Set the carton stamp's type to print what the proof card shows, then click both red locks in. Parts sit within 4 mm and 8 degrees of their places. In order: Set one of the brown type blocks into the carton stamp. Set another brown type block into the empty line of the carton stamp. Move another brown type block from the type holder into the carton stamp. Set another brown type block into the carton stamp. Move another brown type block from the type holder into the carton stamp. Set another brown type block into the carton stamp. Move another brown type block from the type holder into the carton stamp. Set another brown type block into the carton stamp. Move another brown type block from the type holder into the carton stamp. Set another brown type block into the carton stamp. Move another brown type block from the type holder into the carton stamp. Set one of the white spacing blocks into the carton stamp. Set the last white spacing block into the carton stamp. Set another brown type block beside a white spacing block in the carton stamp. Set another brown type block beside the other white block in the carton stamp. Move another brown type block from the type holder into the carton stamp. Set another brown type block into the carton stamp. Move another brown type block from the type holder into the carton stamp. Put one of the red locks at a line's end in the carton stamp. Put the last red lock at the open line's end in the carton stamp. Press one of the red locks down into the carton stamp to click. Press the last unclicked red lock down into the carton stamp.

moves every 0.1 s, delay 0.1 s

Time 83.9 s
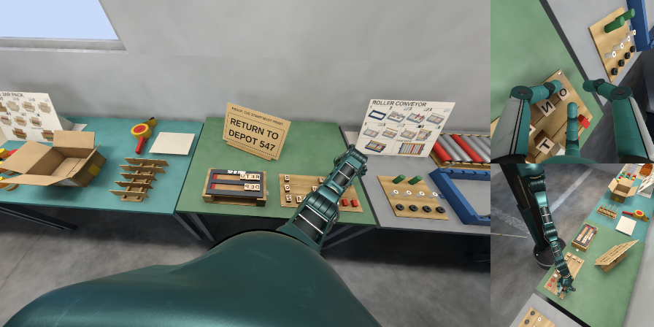C554 R627666352562578495532468411040t500471653i525514652m476514652e551613292

hold
hold
R501504499
R503508497
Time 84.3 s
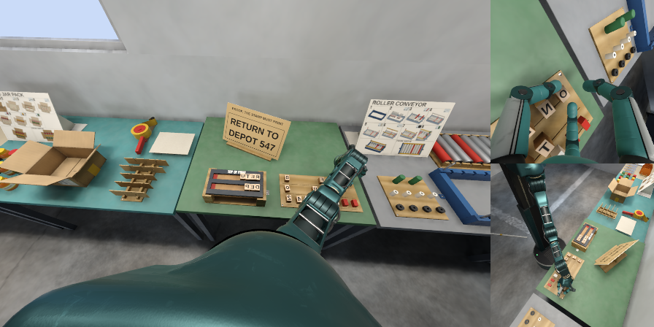C554 R628666352563578495533468411040t500471653i525514652m476514652e551613292

R503510497
R501510499
R500508500
R499506500
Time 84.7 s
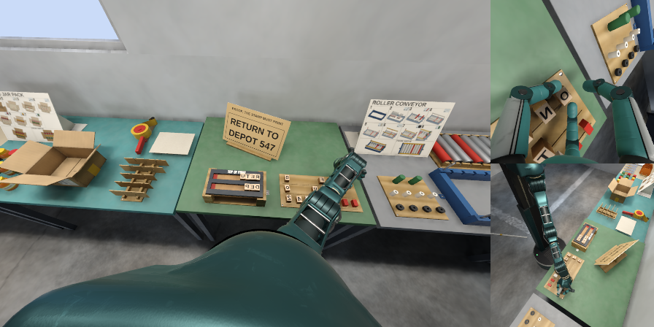C554 R629671351563578495533468411040t500471653i525514652m476514652e552612292

hold
hold
hold
Rt500504500i499499501m501499501
Rt500506500i497498501m503498501
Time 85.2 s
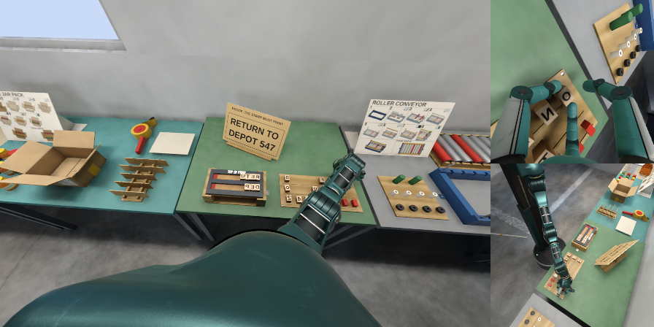C554 R629672351563578495533468411040t500471653i525514652m476514652e552612292

Rt500506499i496498500m504498500
Rt500502499m502499499
Rt500504498i496498498m505497498
Rt500507497i493496496m509495496
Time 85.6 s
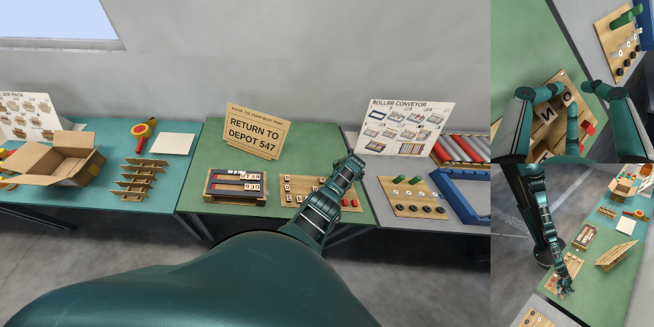C554 R629672351563578495533468411034t500476653i521512652m477513653e552613292

Rt500509497i491495496m512493495
hold
hold
hold
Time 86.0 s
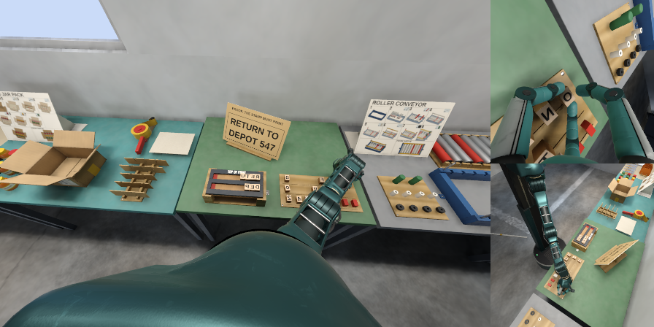C554 R629672351563578495533468411025t500477652i512507648m478513652e552613292

R500498500
R500491500
R498483500
R486477499
R472477497
